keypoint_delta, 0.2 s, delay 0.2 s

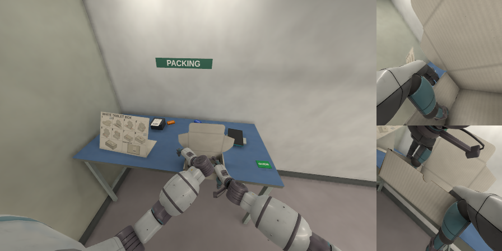R 185 761 495, -5 92 40, -11 -40 91, 119, tips 21 -14 151, 30 127 154, 6 131 154. L -22 698 573, -23 92 32, 58 40 -71, 78, tips 21 -11 153, 30 -109 155, 6 -110 154. Base. Head 17 36. Camera 1551, 0 58 82, 100 0 0

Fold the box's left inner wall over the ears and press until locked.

R500512505501493493505518478t500500500i499485503m498487502 L507505500478491519505500493t482481497i500500500m500500500 B500500500
